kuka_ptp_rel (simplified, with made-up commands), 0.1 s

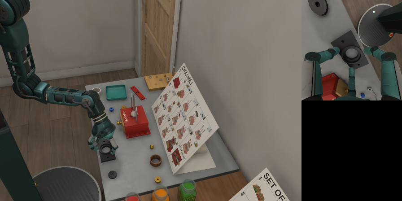R joints 48 -11 104 -22 -59 -144, 251 -241 32, 0 1 -100, -20 98 1, 72, tips 0 -44 152, 38 22 152, -38 22 152. Torso joints 812. Base. Camera -74 -985 1025, 45 59 -67, 81 -59 3

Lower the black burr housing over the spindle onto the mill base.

PTP_REL {A1 0.06, A2 0.05, A3 -0.19, A4 0.00, A5 0.15, A6 0.00}
GRIP(72.2)
